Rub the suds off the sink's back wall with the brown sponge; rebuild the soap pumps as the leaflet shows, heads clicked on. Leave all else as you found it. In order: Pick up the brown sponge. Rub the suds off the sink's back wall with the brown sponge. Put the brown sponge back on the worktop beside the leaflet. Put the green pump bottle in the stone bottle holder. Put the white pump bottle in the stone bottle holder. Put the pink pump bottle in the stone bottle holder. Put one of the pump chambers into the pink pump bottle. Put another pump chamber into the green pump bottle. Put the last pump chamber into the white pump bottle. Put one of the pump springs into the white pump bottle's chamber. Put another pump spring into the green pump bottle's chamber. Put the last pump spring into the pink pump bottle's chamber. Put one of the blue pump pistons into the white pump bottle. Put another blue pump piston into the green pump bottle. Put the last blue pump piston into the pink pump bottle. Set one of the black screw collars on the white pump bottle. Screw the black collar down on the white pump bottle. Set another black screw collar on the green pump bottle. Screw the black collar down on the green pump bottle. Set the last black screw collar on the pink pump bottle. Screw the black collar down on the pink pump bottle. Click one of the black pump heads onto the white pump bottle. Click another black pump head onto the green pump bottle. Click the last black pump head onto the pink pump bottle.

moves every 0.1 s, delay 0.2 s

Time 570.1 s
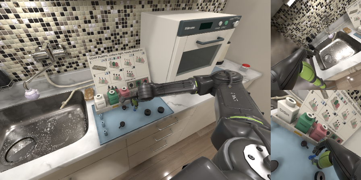C541 R501624356500600500466500594012t515534625i524561625m506560626r490540566l478539560e586559328 L369532255500600500547500412096t515512623i521394624m504394625r487393622l472396602e385527171 E472541

Rt500505500i500495500m500494500
Rt500505500i500495500m500494500
R500498499t499500499i500495500m500500499
R496494500t500504499i500499500m500497499
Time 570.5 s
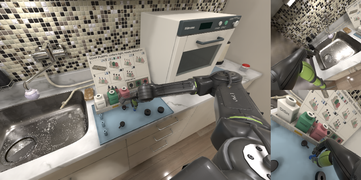C541 R501624356500600500467500594003t516537625i524557625m506555626r490540566l478539560e586559328 L369532255500600500547500412096t515512623i521394624m504394625r487393622l472396602e385527171 E472541

R490487501t500509497i499498499m500495497r500500499l501500499
R481476501t501512497m500494498r500500497l501500497
R472467502t501509498
R466464503t500508498i499497499r500500497l501500497
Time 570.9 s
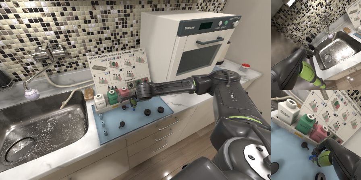C541 R498620356500600500467500594002t515538625i524556626m507554626r490540566l479539559e581558330 L369532255500600500547500412096t515512623i521394624m504394625r487393622l472396602e385527171 E472541

R462466502r500500497l501500498e463484513
R459468502l500500498e460484511
R458470503r500501497l500501498e458486509 Le500500500
R457474503e456489506
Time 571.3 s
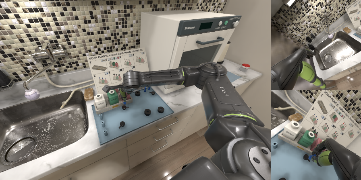C541 R482605358501600500466500594001t516539625i523556626m507554626r490540562l479539556e566552335 L369532255500600500547500412096t515512623i521394624m504394625r487393622l472396602e385527171 E472541

R456477503e455489503
R455483504e454491500
R457490504r500501499l500501499e456495497
R467496502
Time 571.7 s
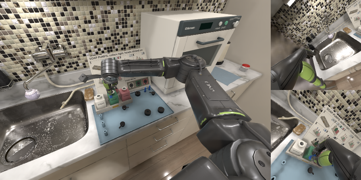C541 R459594360501600500466501594001t516539625i523556626m507554626r490541560l479540554e546547337 L369532255500600500547500412096t515512623i521394624m504394625r487393622l472396602e386527171 E472541

R480499501t500509497i499495498r500501498
R492499501l500500499
hold
Rt500507498i500497499
